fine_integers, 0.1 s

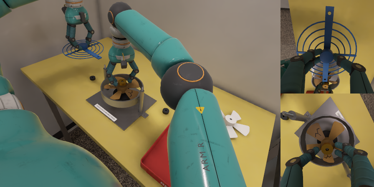R 443 245 112, 0 0 -100, -81 59 0, 40, tips 0 -30 146, 12 27 147, -12 27 147. L 436 475 182, 1 0 -100, 100 2 1, 26, tips 0 22 145, 12 -21 146, -12 -22 146. Base. Camera 111 -101 488, 58 44 -68, 65 -76 7
44295,24469,11244,-14281,27976,-25,3962,0,-2950,14564,1152,2737,14667,-1151,2706,14698,43620,47458,18171,21985,22340,45,2602,0,2197,14499,1152,-2071,14631,-1152,-2160,14637,0,0,0

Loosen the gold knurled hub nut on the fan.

44229,24393,11244,-7623,30475,-27,3902,0,-2951,14561,1151,2779,14660,-1152,2723,14692,43618,47445,18213,21987,22340,45,1137,0,343,13812,1152,-588,14134,-1152,-667,14139,0,-4,0
